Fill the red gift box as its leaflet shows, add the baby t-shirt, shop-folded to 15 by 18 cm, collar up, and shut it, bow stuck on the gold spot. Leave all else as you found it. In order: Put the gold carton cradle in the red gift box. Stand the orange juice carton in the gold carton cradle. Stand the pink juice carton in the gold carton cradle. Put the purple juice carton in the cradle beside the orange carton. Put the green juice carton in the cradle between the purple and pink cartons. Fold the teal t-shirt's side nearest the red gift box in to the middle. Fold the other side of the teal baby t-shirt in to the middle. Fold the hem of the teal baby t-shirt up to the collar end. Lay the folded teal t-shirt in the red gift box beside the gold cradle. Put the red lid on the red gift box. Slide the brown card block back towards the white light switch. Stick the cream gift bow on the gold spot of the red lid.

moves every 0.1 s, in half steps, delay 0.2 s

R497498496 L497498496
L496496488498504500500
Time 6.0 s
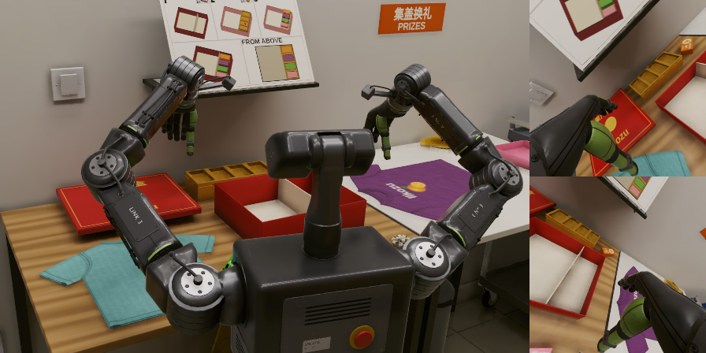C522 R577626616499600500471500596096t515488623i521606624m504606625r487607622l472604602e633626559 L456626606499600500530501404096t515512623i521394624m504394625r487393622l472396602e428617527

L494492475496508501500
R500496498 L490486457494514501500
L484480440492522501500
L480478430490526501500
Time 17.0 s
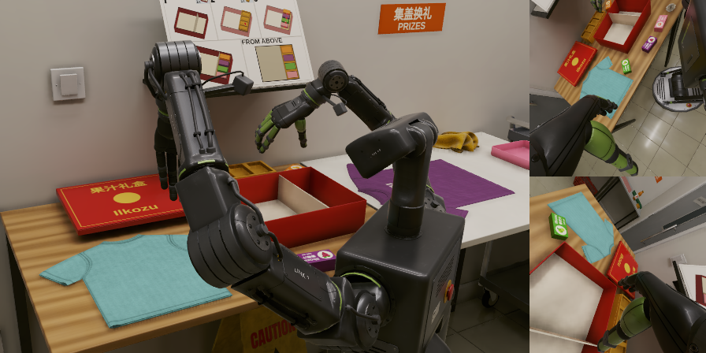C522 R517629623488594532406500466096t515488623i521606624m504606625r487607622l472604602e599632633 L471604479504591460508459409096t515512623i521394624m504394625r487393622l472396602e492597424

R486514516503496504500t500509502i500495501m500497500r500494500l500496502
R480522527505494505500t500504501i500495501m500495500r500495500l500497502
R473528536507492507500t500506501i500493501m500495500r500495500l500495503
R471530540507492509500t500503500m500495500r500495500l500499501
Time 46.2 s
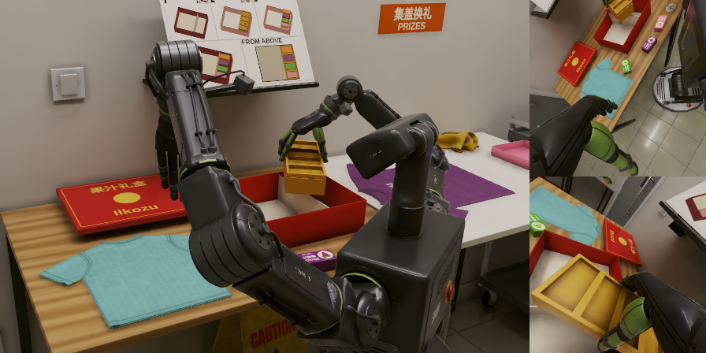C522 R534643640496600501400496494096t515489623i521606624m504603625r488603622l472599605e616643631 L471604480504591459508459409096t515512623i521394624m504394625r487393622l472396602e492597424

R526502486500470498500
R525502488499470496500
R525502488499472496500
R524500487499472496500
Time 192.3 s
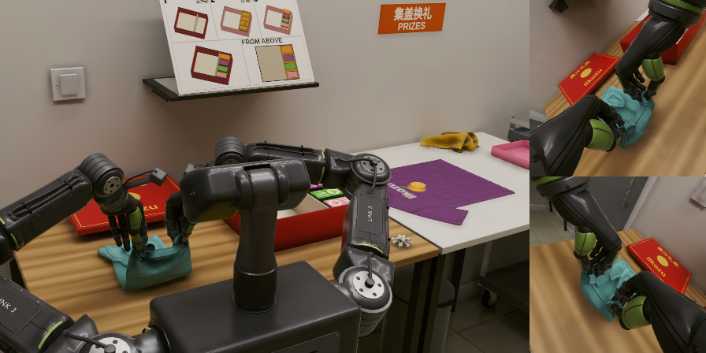C522 R460657546494598480418506556001t516544621i521559624m504560624r488557622l472558609e558622548 L440658535519598494504493400000t516457623i522443626m504446624r487449622l473448610e382632459

R483492535495500497500 L481492535495500497500e513494518
R480494533496500499500 L481494535
R480498533496500499500 L482496533498500498500
R480500533496500499500 L482498533495500497500
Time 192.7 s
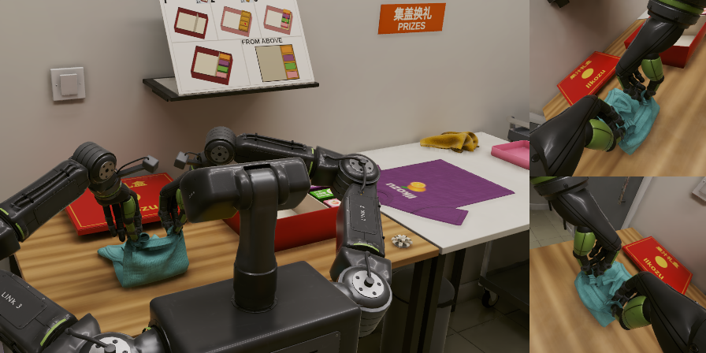C522 R456655553497597477418510556001t516544621i521559624m504560624r488557622l472558609e552622549 L436657543521597490503489401000t516457623i522443626m504446624r487449622l473448610e384632463

R483500535498500498500 L482500533495500497500
R482502533497500496500 L482502533496500499500
R482504531495500497500 L484504530496500499500
R484506529496500499500 L484506529
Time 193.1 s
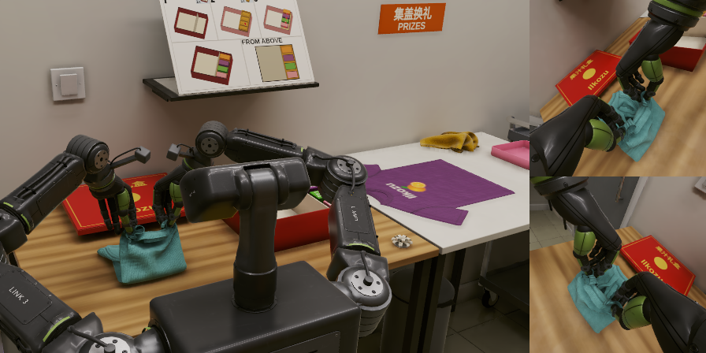C522 R451656562498596474418514556001t516544621i521559624m504560624r488557622l472558609e544624550 L431657551523596487503486401000t516457623i522443626m504446624r487449622l473448610e388632469

R484508529496500499500e471502498 L484508529498500498500
R484510527e469502498 L486508528497500496500
R485510526498500498500 L485510526495500497500
R487514524 L487512524
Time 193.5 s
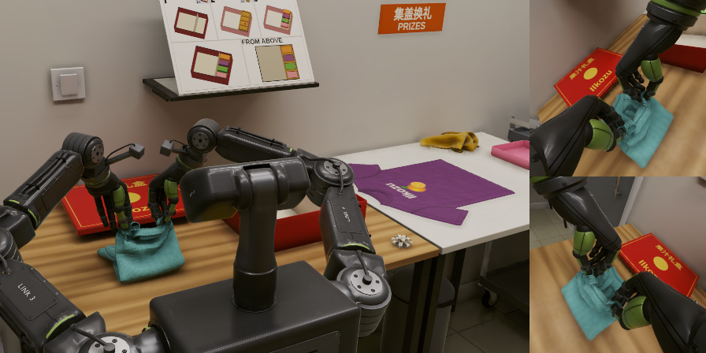C522 R447657568500595470418518555001t516544621i521559624m504560624r488557622l472558609e538625550 L427659558525596484503483402000t516457623i522443626m504446624r487449622l473448610e392633474

R487514522498502498500 L489516522498500498500
R489516520498500498500 L489518520
R490518518498500498500 L488518518498500498500
R492518515498500498500 L490518518
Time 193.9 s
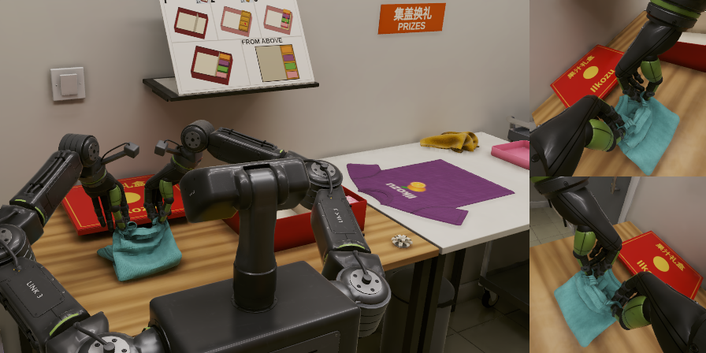C522 R444661574502595468419520555001t516544621i521559624m504560624r488557622l472558609e532628550 L424662563526595481502480402000t516457623i522443626m504446624r487449622l473448610e395635478

R494520513 L494520513498500500500
R493522511498500500500 L495522511
R495522509 L495522509498498500500
R497524506 L497522506
